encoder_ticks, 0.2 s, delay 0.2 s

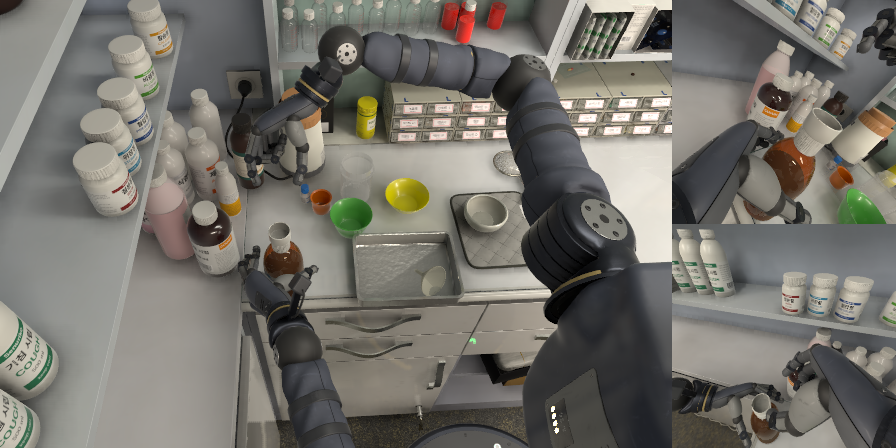R joints 105 98 -92 101 117 -61 14, 457 -436 275, 2 58 -82, 100 -4 0, 32, tips 16 15 124, 16 81 125, 6 44 73, -10 40 65, -21 39 59. L joints 60 -17 -88 58 48 -15 87, 461 -391 94, -34 -83 -44, -93 38 0, 96, tips 15 12 123, 21 -103 125, 4 -106 125, -12 -107 121, -28 -103 103. Torso joints 712. Camera 403 120 884, -5 -60 -80, -100 6 1
3247,3161,999,3200,3384,1348,2207,32,16,15,124,16,81,125,6,44,73,-10,40,65,-21,39,59,2732,1856,1049,2703,2589,1878,3037,96,15,12,123,21,-103,125,4,-106,125,-12,-107,121,-28,-103,103,712

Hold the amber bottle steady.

3247,3161,999,3200,3384,1349,2207,40,15,10,125,15,84,125,6,44,73,-10,40,65,-21,39,60,2729,1855,1053,2703,2582,1875,3039,96,15,12,123,21,-106,124,4,-107,126,-12,-107,122,-28,-104,102,712
